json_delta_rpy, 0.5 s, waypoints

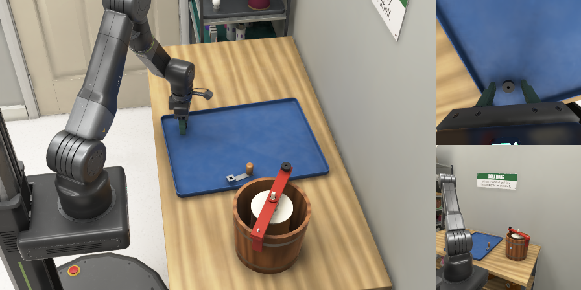R 375 349 820, 0 0 -100, -21 -98 0, 55. Base. Camera 255 -1119 2204, 11 69 -71, 99 -15 1

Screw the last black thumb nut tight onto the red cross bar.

{"arm": {"position": {"x": 0.0, "y": -0.2, "z": 0.0}, "rotation": {"roll": 0.2, "pitch": 0.0, "yaw": 0.0}, "grip": 0.18}, "base": {"forward": -0.1, "left": 0.1, "turn_left": 0.0}}
